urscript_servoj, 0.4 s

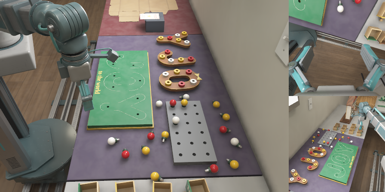R joints 64 104 61 61 0 -103 -65, 294 -511 991, 0 0 -100, 0 -100 0, 96. Torso joints 593. Base. Camera 266 -1029 1457, 27 67 -69, 93 -38 0
servoj([1.1252, 1.8065, 0.061, 0.061, -0.0030, -1.8063, -1.1258])
rq_move(0)
set_torso([0.593])
set_base([0.000, 0.000, 0.0000])

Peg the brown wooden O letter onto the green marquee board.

servoj([1.1254, 1.8065, 0.061, 0.061, -0.0007, -1.8064, -1.1255])
set_base([-0.038, -0.102, 0.2341])
